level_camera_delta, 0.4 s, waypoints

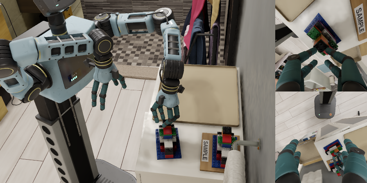R -166 778 918, 0 100 0, 55 0 83, 112, tips 19 -66 131, 19 66 131, -19 66 131, -19 -66 131. L 24 930 920, -19 96 -18, 72 1 -70, 20, tips 18 18 131, 19 -18 131, -19 -17 131, -19 17 131. Base. Camera 1062, -5 64 76, 100 8 0

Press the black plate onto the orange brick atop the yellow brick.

R499500501500500500500 L496457507500500500530t500515500i500484500m500484500r500516500 B500500500
